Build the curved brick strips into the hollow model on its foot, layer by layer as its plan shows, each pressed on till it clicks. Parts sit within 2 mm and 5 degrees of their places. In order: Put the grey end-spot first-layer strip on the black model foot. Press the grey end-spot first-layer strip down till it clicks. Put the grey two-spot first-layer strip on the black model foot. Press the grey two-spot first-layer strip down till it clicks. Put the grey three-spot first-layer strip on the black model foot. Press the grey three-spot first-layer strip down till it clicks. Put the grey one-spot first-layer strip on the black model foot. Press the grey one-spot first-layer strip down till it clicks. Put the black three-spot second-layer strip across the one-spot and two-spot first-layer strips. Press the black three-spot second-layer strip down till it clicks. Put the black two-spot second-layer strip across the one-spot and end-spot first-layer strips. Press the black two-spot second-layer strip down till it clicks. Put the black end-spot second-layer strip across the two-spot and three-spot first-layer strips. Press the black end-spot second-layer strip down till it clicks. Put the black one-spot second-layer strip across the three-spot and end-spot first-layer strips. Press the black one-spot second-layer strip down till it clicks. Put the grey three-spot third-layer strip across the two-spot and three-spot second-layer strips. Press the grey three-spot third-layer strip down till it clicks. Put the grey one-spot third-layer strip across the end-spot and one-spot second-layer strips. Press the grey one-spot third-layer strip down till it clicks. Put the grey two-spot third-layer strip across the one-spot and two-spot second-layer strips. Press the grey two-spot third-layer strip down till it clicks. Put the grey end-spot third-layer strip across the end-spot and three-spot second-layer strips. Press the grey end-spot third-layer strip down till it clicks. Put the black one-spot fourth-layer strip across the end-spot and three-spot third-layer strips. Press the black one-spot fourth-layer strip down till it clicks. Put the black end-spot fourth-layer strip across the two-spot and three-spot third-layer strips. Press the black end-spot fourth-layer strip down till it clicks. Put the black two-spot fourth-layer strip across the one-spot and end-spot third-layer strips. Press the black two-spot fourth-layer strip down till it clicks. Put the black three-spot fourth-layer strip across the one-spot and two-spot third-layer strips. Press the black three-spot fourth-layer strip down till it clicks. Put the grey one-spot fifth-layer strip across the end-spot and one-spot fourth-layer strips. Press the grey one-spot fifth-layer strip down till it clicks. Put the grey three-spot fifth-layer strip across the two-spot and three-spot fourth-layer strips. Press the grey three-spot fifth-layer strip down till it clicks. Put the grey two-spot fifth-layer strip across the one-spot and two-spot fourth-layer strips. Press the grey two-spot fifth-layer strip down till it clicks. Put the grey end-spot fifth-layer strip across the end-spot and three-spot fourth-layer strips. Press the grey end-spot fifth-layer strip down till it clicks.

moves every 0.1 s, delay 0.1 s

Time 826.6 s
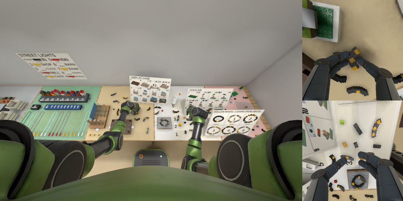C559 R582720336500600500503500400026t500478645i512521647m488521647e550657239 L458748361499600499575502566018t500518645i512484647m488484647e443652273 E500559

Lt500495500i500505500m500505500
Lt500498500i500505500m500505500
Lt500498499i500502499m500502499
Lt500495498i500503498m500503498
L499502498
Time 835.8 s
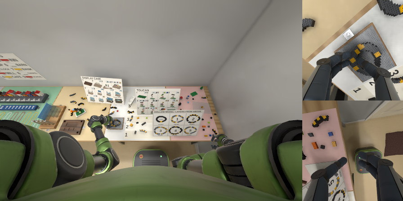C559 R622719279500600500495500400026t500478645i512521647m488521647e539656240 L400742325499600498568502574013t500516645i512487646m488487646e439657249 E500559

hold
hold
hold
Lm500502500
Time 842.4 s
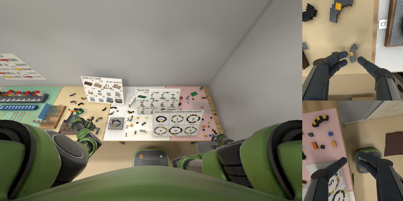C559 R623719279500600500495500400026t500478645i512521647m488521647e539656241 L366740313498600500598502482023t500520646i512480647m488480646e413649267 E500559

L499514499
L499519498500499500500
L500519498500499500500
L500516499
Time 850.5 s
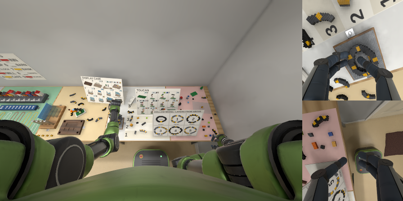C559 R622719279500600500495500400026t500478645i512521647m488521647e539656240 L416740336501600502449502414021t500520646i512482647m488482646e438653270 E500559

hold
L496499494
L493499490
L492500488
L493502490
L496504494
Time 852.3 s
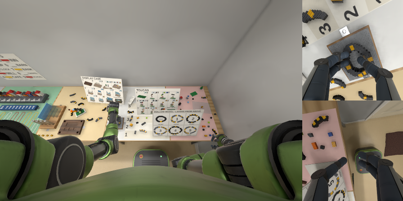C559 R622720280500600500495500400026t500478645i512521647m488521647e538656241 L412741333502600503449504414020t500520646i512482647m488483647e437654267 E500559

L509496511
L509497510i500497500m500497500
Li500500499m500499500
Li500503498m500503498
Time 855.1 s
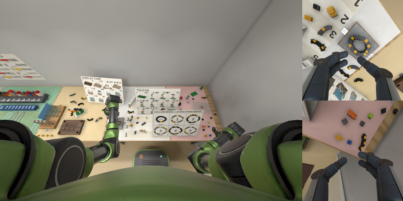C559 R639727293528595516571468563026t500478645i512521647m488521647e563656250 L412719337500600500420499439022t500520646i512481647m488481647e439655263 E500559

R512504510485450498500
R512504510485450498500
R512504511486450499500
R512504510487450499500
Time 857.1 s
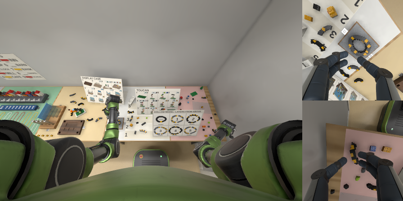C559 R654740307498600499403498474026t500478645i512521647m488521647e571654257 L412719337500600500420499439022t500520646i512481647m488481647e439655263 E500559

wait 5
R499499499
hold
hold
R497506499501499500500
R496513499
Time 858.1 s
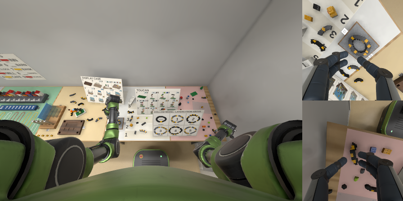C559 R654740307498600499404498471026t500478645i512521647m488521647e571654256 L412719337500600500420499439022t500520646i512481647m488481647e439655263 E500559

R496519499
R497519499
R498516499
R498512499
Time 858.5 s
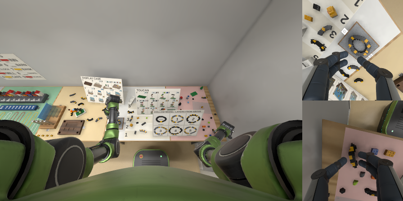C559 R653745307498600500405498470026t500478645i512521647m488521647e572654257 L412719337500600500420499439022t500520646i512481647m488481647e439655263 E500559

hold
hold
hold
hold
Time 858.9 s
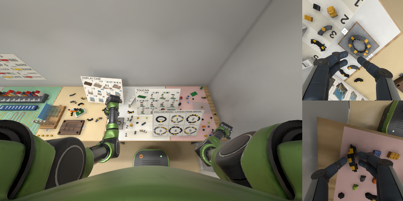C559 R653748307498600500405498470026t500478645i512521647m488521647e573654258 L412719337500600500420499439022t500520646i512481647m488481647e439655263 E500559

Rt500505500i500494500m500494500
hold
Rt500505500m500494500
Rt500505500i500494500m500494500
Rt500505500i500494500m500494500
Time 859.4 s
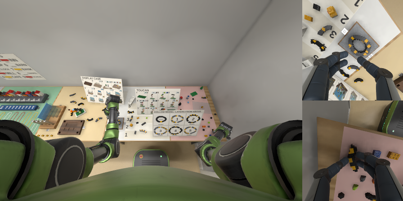C559 R653748307498600500405498470016t500483645i512516647m488515647e573654258 L412719337500600500420499439022t500520646i512481647m488481647e439655263 E500559

Rt500499500i500499500m500494500
Rt500503498i500497498m500497498
Rt500506498i500496498m500496498
R500501499t500507498m500498498
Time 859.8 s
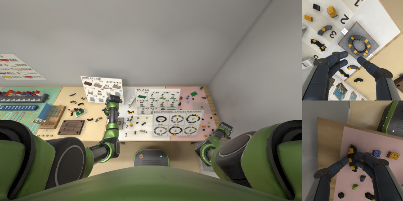C559 R653748307498600500405498470014t500482646i512515647m488513647e573654258 L412719337500600500420499439022t500520646i512481647m488481647e439655263 E500559

R500502499m500497499
R500503499
hold
hold
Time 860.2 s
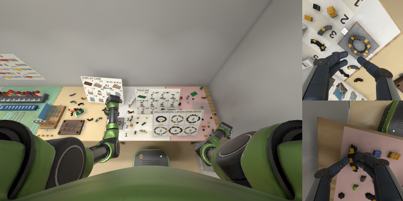C559 R653748307498600500405498470013t500484645i512515647m488514647e574653258 L413719337500600500420500439022t500520646i512481647m488481647e439655263 E500559

hold
R496491498499500501500 L490495499501497501500
R491478497499499502500 L479491499502495501500
R482459496498497503500 L462484499504491502500
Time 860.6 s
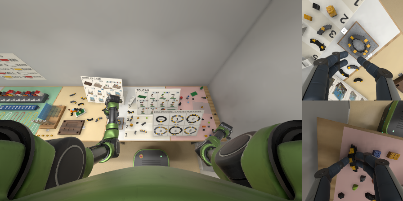C559 R653748307498600499405497470014t500484645i512515647m488514647e573653258 L411719337499600500421499438022t500520646i512481647m488481647e439655263 E500559

R473445494498494504500 L450480499506488503500
R463434492497491505500 L439476498507485503500
R456430490497489506500 L434474498507484504500
R447433491496487507500 L438476498507485503500
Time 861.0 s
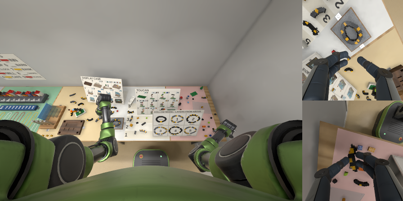C559 R644730305494600497407493464014t500484645i512515647m488514647e564656252 L395712337496600506430502428022t500520646i512481647m488481647e436655264 E500559

R440440492496487507500 L446479498506487503500
R431452494495486507500 L459483499505490502500
R424462495495486507500 L470487499503493502500
R419469496494486507500 L483492499502496502500
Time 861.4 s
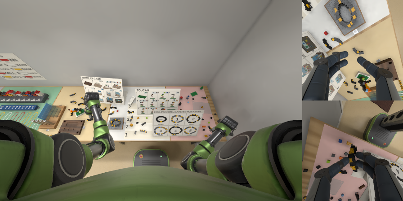C559 R624711303488599491414485451014t500484645i512515647m488514647e552657244 L378706337493599512441505419022t500520646i512481647m488481647e431654267 E500559

R417472496494487506500 L491496499
R417473496494487504500
R417474496494487503500
R416474496495486501500
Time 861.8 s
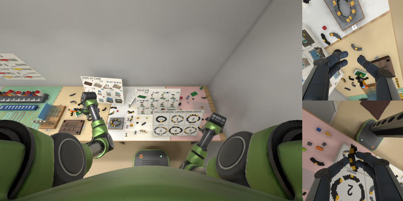C559 R598702302486597482423478440014t500484645i512515647m488514647e544656232 L375705337491599513443505418022t500520646i512481647m488481647e430653268 E500559

R416475497496486499500
R415479498498486496500
R414484500501486495500
R413493503503486494500
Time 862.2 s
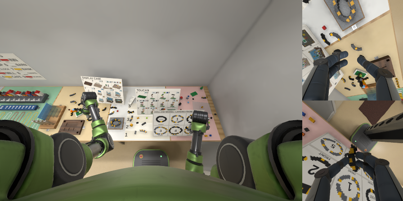C559 R570694301492597476433477429014t500484645i512515647m488514647e547654220 L375705337491599513443505418022t500520646i512481647m488481647e430653268 E500559

R412500506504486495500
R413506509505486496500
R412509510506487497500
R412510510506487498500i500495498m500495498
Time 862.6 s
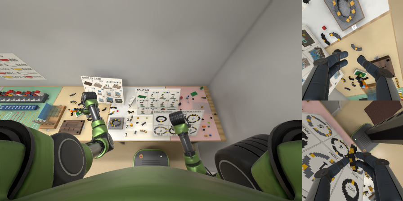C559 R542693304503598480444485419014t500484645i512515647m488514647e560654220 L375705338491599513443505418022t500520646i512481647m488481647e430653268 E500559

R412510510506487499500
R412510509505486501500
R412510509505486502500
R412510510505486503500
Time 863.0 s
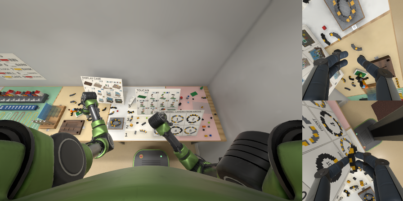C559 R514697307508599487457492410013t500484646i512515647m488513647e561656234 L375705337491599513443505418022t500520646i512481647m488481647e430653268 E500559

R413510510505487503500
R413510510504487504500
R414511512503487504500
R420518520503487505500
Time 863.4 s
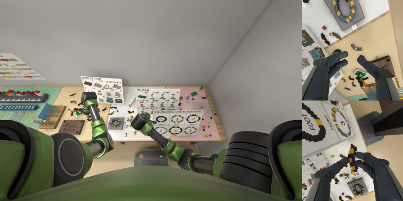C559 R486700311507600493471496404013t500484646i512515647m488513647e549657247 L375705337491599513443505418022t500520646i512481647m488481647e430653268 E500559

R429527529503486505500
R448540542503487505500
R466549550503487505500
R481550551503491505500
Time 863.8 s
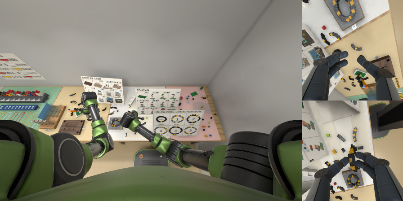C559 R465710321504600496486497401013t500484646i512515647m488513647e533654257 L375705337491599513443505418022t500520646i512481647m488481647e430653268 E500559

R490544546503495504500
R494534536503498503500
R496525526
R497515516502500502500
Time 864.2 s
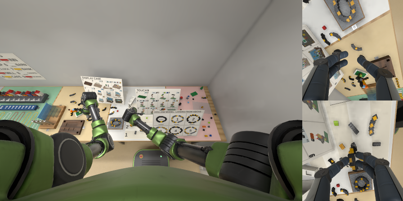C559 R460724335501600499492499400013t500484646i512515647m488513647e525650265 L375705337491599513443505418022t500520646i512481647m488481647e430653268 E500559

hold
hold
hold
hold
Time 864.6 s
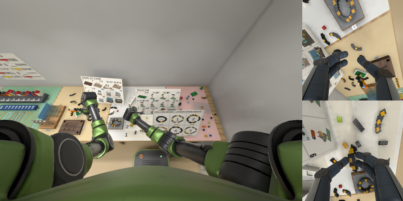C559 R460727339500600500492500400013t500484646i512515647m488513647e523649268 L375705337491599513443505418022t500520646i512481647m488481647e430653268 E500559

hold
L501499499
R502499499 L502499499
hold
R503499499
hold
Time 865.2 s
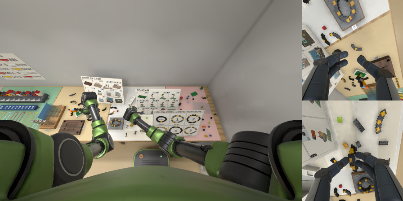C559 R460727339500600500492500400013t500484646i512515647m488513647e523649268 L375705337491599513443505418022t500520646i512481647m488481647e430653268 E500559

hold
hold
hold
B500506500
B500517500
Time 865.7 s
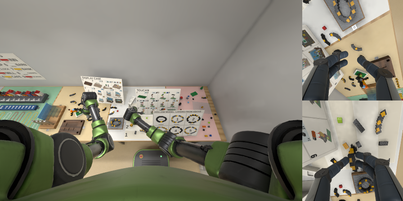C559 R460727339500600500492500400013t500484646i512515647m488513647e523649268 L375705337491599513443505418022t500520646i512481647m488481647e430653268 E500559

B500529499
B500539499
B500548500
B500554500
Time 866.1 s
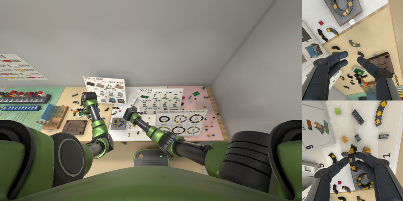C559 R459727339499600500492500400013t500484646i512515647m488513647e521649268 L374704337490599513443505418022t500520646i512481647m488481647e428653268 E500559

B499557499
B499557499
B500554499
R503499499 B500548500
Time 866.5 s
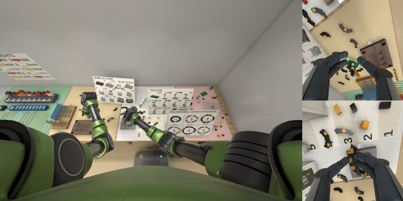C559 R460727339500600500492500400013t500484646i512515647m488513647e524649268 L376705337491599513443505418022t500520646i512481647m488481647e431653267 E500559

L503498499500500500500 B500540500
B500531500
B500519499
hold
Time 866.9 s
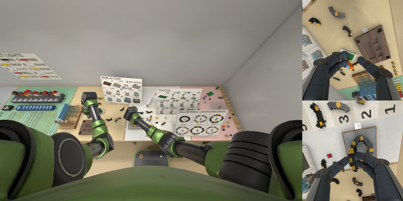C559 R461727339500600500492500400013t500484646i512515647m488513647e526649268 L377705337491599513443506418022t500520646i512481647m488481647e432653268 E500559

hold
hold
hold
Ri500496499m500496499
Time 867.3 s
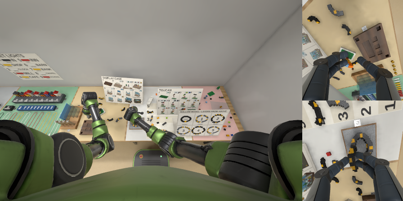C559 R461727339500600500492500400013t500484646i512515647m488513647e524649268 L376704337491599513443505418022t500520646i512481647m488481647e430653267 E500559

hold
hold
hold
hold
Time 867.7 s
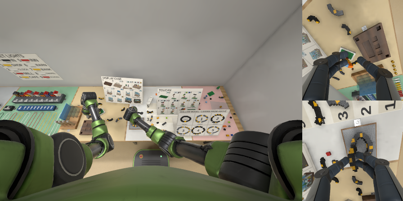C559 R460727339500600500492500400013t500484646i512515647m488514647e524649268 L375705337491599513443506418022t500520646i512481647m488481647e431653268 E500559

hold
hold
hold
hold
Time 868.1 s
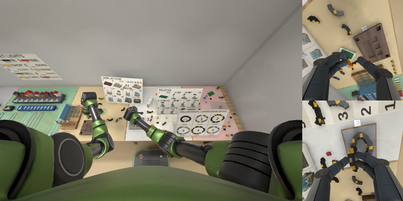C559 R460727339500600500492500400013t500484646i512515647m488514647e523649268 L375704337491599513443505418022t500520646i512481647m488481647e430653268 E500559

R501511500499500500500
R503523500
R504530501498500500500
R504527501
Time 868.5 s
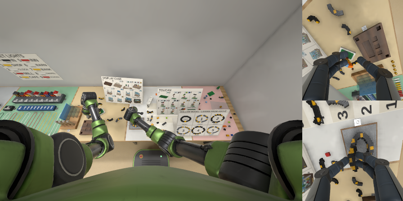C559 R460730339500600499492499400013t500484646i512515647m488514647e523648269 L375705337491599513443506418022t500520646i512481647m488481647e430653268 E500559

R502518500
hold
hold
hold
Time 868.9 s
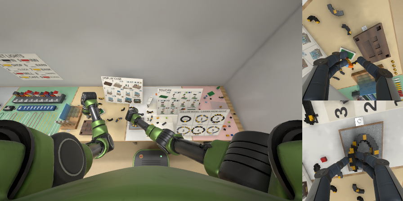C559 R461737339500600498492498400013t500484646i512515647m488514647e520647271 L375705337491599513443505418022t500520646i512481647m488481647e430653267 E500559

hold
hold
R502502499
R503505499
R503506499
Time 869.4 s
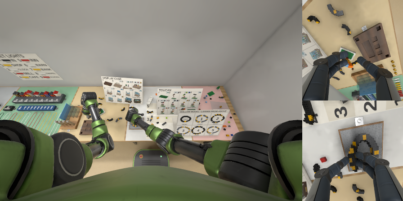C559 R461737339500600498492498400013t500484646i512515647m488514647e520647271 L375705337491599513443505418022t500520646i512481647m488481647e430653268 E500559

R502506499
R501505499
R501504499
hold
